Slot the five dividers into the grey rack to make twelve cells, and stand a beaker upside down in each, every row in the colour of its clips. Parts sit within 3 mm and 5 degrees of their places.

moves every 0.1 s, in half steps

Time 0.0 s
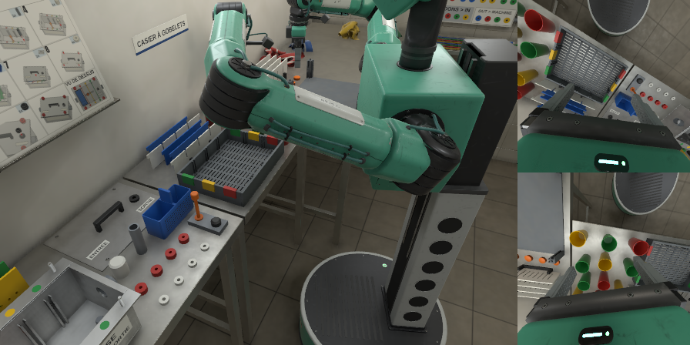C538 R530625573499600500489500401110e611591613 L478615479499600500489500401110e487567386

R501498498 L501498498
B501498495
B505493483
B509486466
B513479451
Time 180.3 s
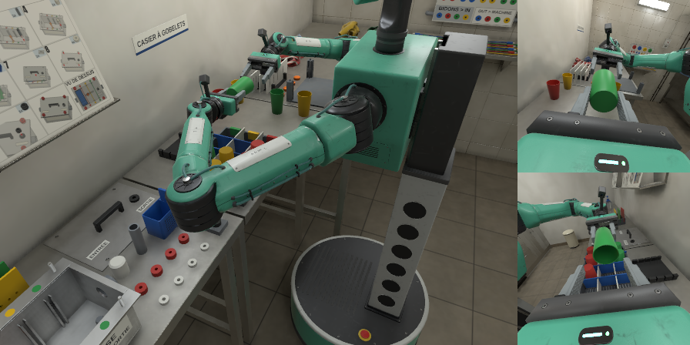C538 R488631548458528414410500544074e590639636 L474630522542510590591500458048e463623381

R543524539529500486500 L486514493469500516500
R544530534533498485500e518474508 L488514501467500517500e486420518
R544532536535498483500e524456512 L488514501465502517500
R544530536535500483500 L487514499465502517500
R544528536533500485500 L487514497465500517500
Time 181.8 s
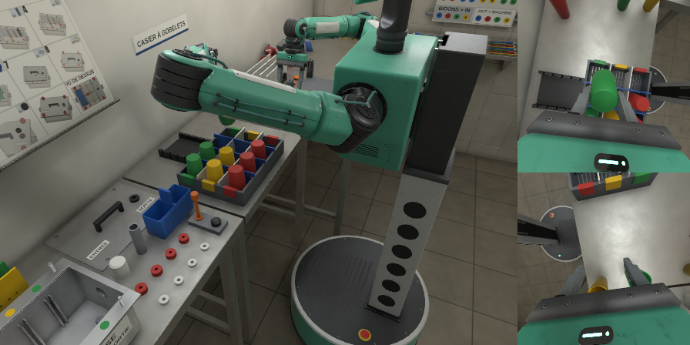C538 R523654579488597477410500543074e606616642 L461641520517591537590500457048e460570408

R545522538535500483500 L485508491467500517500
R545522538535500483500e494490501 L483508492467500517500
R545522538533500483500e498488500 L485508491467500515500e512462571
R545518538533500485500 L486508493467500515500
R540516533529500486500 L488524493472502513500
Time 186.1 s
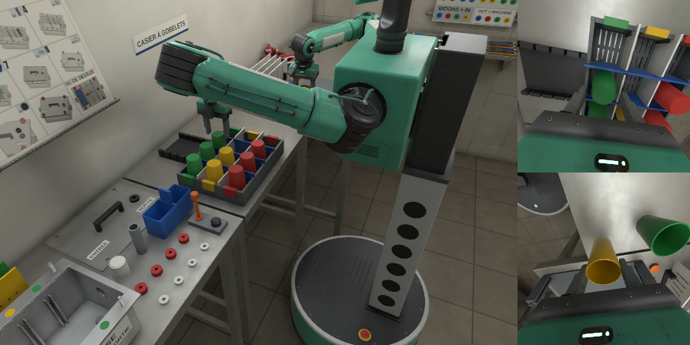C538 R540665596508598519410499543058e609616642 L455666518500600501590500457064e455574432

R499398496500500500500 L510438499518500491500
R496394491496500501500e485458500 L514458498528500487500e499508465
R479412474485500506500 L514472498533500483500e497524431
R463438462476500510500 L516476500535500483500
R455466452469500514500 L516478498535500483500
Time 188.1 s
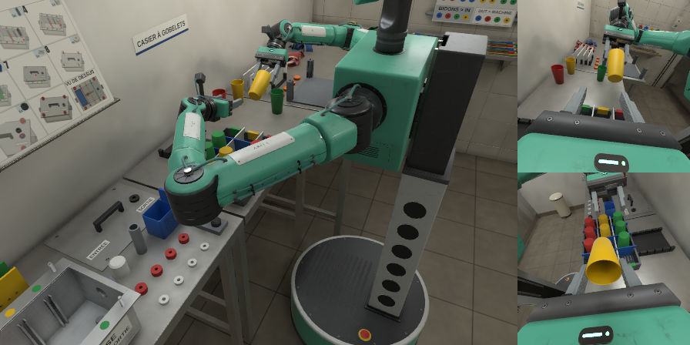C538 R496635552464556425410500543058e593627639 L469634518542525587590500457064e464616378

R455482454465500517500 L513470495533500483500
R456482456465500517500 L511474495528500487500
R461484460469502514500 L509480496520500491500
R469488467472502513500 L506488499513500495500
R479490476480500509500 L504492499
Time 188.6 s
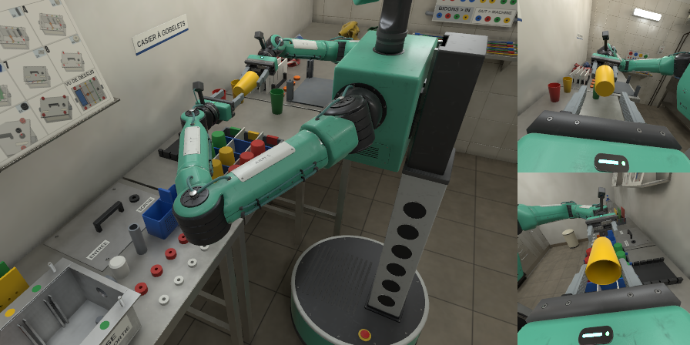C538 R484631541458524413410500543058e585640635 L472629517543500590590500457064e467627376

R488492486489500505500 L504496499502500500500
R497494495495500503500
hold
hold
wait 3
R504498501 L505498503
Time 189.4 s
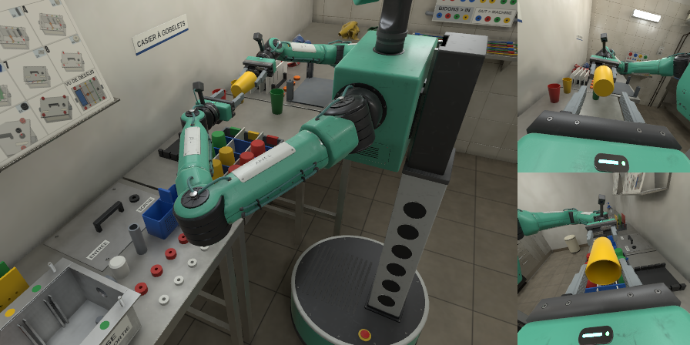C538 R483630540458520412410500543058e584644633 L472629516543500590590500457064e467628376

hold
hold
hold
L509500510
L516502523500498500500
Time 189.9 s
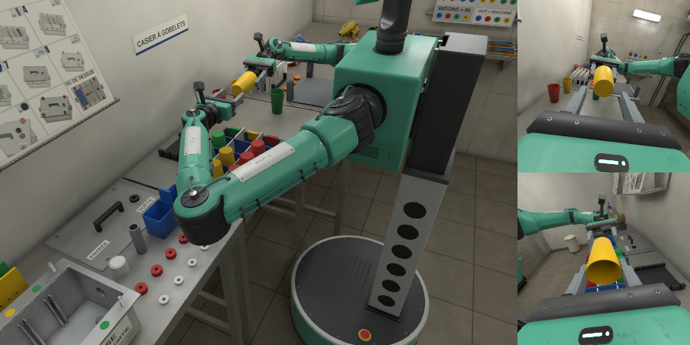C538 R483630540458521412410500543058e584643633 L472629518543500590590500457064e466628377

L523502540e479502532
L525500547
L521498542
L516498531
L510498516
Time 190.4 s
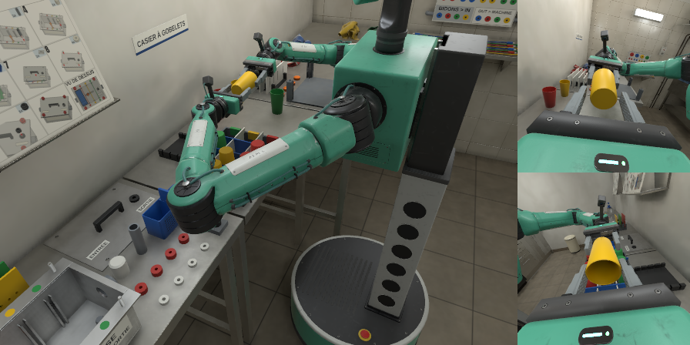C538 R483630540458520412410500543058e584643633 L477629528543500590590500457064e461629385

hold
hold
L501498498500500500476
hold
hold
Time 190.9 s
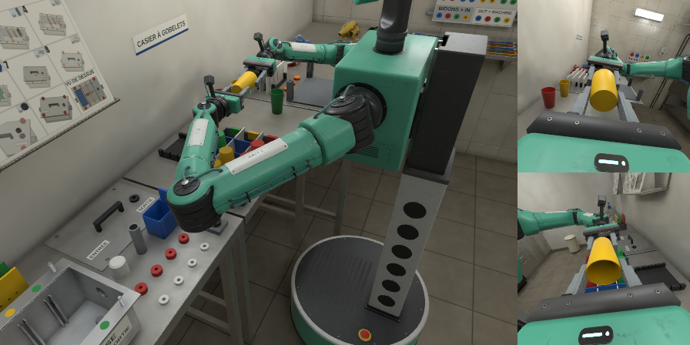C538 R483630540458520412410500543058e584643633 L478629529543500591591500457048e461629386

hold
R502498500500500500516
hold
hold
hold
L501498498
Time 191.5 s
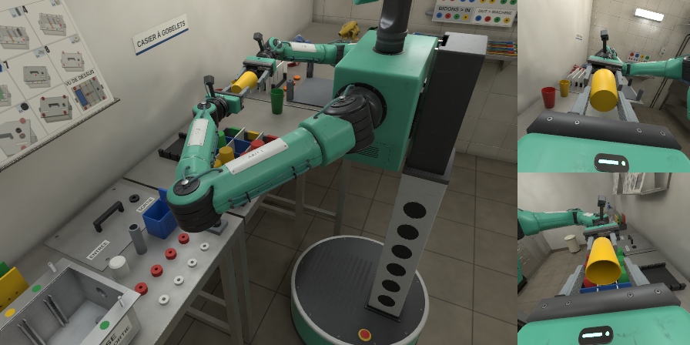C538 R483630540458521412410500543074e584643633 L478629529543500590590500457048e461629386

R508496508 L497498488
R512494522502500500500 L492500477499500502500
R510498539508500498500 L490502468491500504500
R503504551515500494500 L489506464482500509500
R488516551524500490500 L494510475474500513500
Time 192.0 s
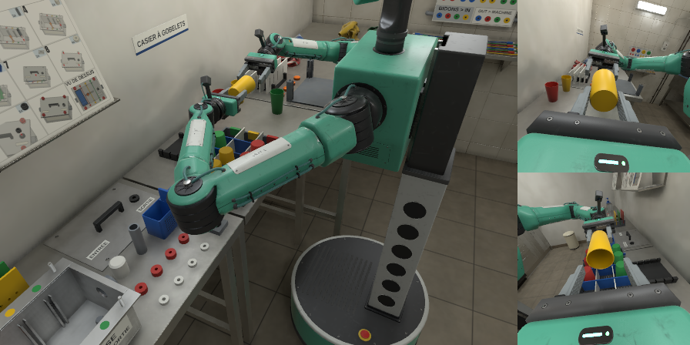C538 R485630548458526413410500543074e588641635 L475630522542507590591500458048e463623380

R475526546529500486500 L500514485469500514500
R470530543533500483500 L502514491465500515500
R470530543533500483500 L502514491465500517500
R470528543533500485500 L502514491465502517500e491420523
R470528545535500485500 L502514491465502517500
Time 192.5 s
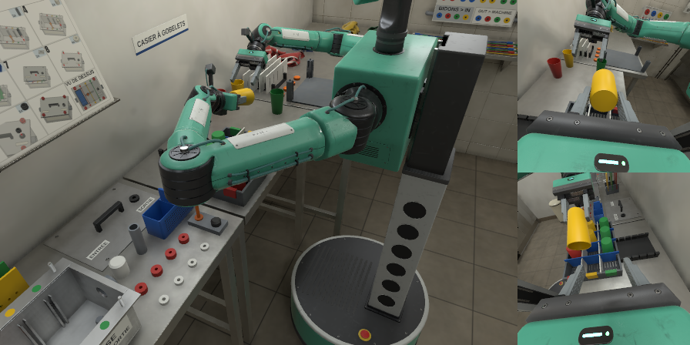C538 R476638560464555425410500543074e579630636 L475634520539540583590500457048e462604382

R470528545535500485500 L502512491465500517500
R471528547535500485500 L501512489465500517500
R473526546533500485500 L499512488465500517500
R471526547533502485500e453460485 L499512488467500517500
R471528547535502485500 L501512487467500515500
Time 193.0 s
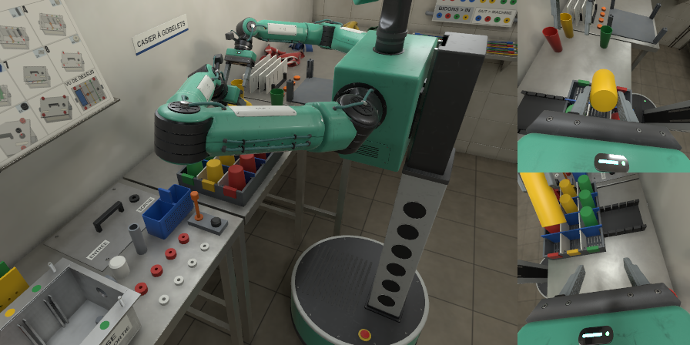C538 R468646573474580446410500543074e568620633 L474638517530569566590501457048e461585389

R471524547535500485500 L501510487465500515500e501432545
R473524546533500485500 L501510487465502517500
R473524548533500485500 L501510487465502517500
R473524548535500483500 L501510487465500517500
R471522547535500485500 L498508486467500517500
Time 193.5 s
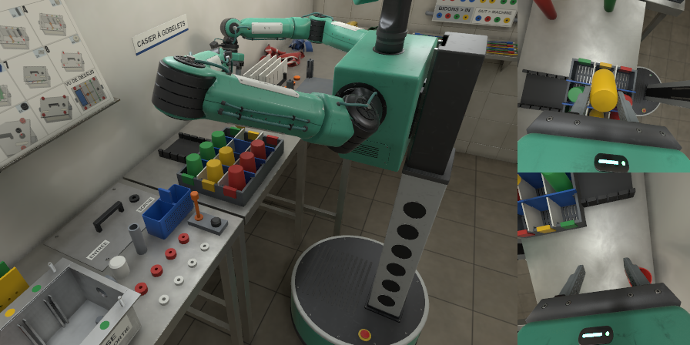C538 R461652584486595471410500543074e555612627 L474641514520588542590500457048e463569402

R471522547533500485500 L500508484467500515500
R471522549533500485500 L500506485465500515500e511448565
R471522549535500485500 L500506485465502517500e514450571
R473520548533500485500 L499510488467502517500e514458569
R477516541530500488500 L499526488472500513500
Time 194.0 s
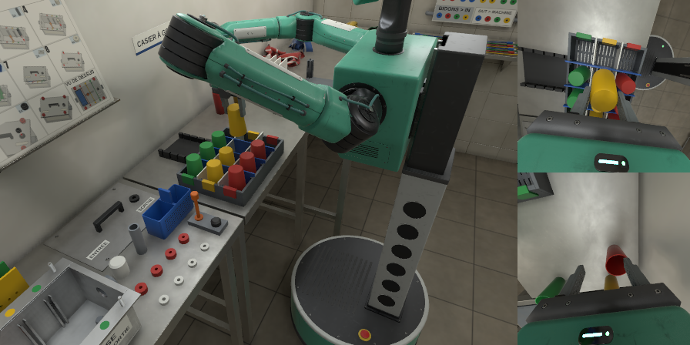C538 R452659599503600504410501543074e541607616 L473644510505599510590500457048e466556418

R480512534526500489500 L499542490480500509500
R485508522519500493500 L502544493489500505500
R493504512511500495500 L503532497
R500500506 L504516499
hold
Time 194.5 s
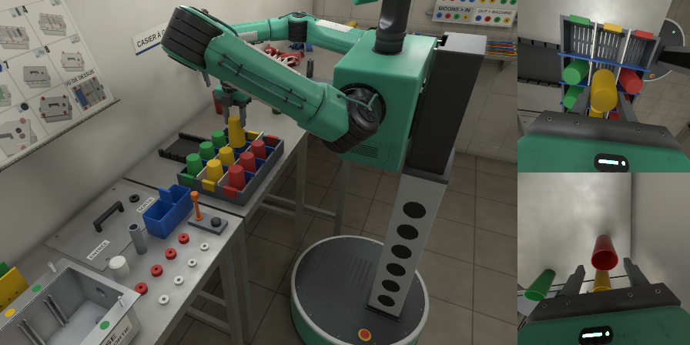C538 R448662605510598518410501544074e535606610 L473653509500600500590500457048e465556426

hold
hold
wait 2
L501498498
hold
hold
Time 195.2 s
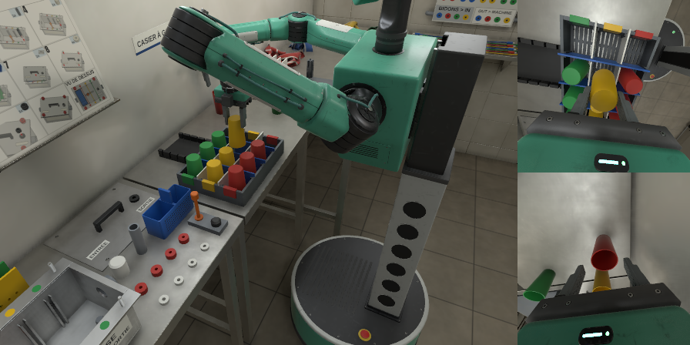C538 R448662605509598518410500543074e535606610 L473653509500600500590500457048e465556426

L500496500
hold
L502498500
R502504501 L504504499
R505514505502500501500 L504512501e489516505
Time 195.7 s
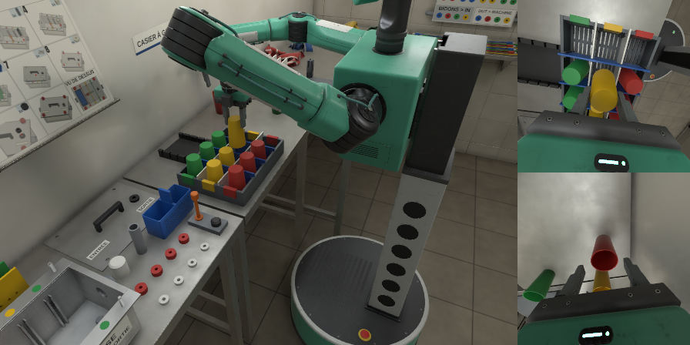C538 R448663605509598519410500543074e535606610 L472654509500600500590500457048e465556426

R506530509 L505526503502500500500e478534504
R507544513 L502542501e473542509
R507546513 L502554500
R506538509 L502560500
R505522505 L502554500e476550512
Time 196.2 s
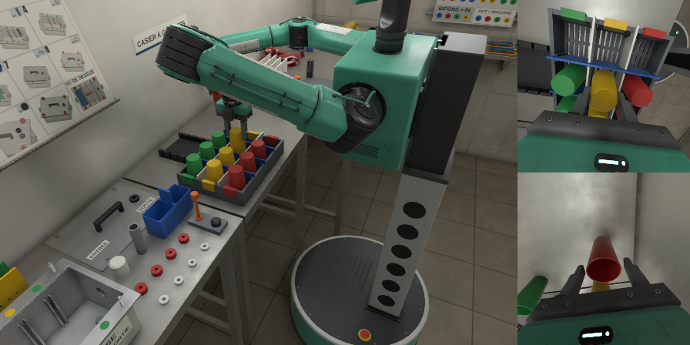C538 R449673608509598519410500543074e536611612 L473665509501600501590500457048e460565429

L502540500500500502500e476552504
L501528498
L501518498
L502510500
hold
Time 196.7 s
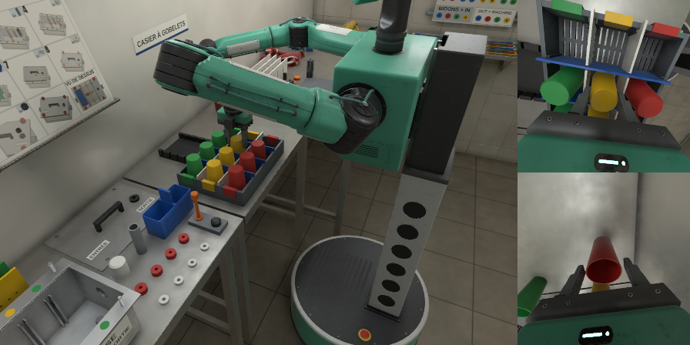C538 R449674608509598519410499543074e536611612 L472673509500600501590500457048e456572430

hold
R502498500500500500477 L502498500500500500516
hold
hold
hold
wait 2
